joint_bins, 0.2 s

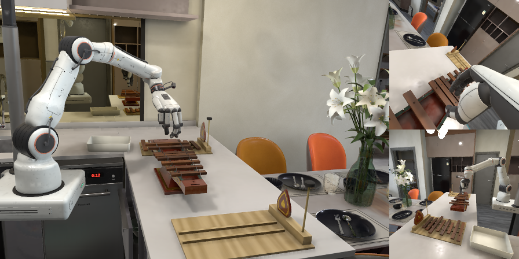R joints -47 23 87 -68 101 84, 545 313 212, 2 -1 -100, 51 -86 2, 38, tips 21 37 176, 33 96 179, 9 96 178, -14 57 94, -30 55 84. Torso joints 585. Base. Camera 476 -1143 589, 12 96 -24, 99 -11 5

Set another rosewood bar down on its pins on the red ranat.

120 119 135 129 116 116 72 128 128 128 128 128 128 128 128 128 128 128 128 128 128 128 128 128 128 128
